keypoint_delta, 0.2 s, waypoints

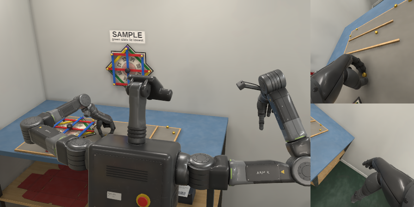R 397 576 1158, 0 100 0, 28 0 96, 96, tips 15 -12 123, 21 106 124, 4 106 125, -13 107 122, -28 104 102. L -280 828 1539, 0 100 0, -97 0 -24, 23, tips 15 -28 125, 24 -66 125, 6 -66 125, -10 -40 66, -21 -39 60. Base. Camera 853, -1 39 92, 100 3 0

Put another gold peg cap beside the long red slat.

R500500500501500500501500500 L500500501522501504478501493t500490500i500510500m500509500r500500500l500500500 B500499500
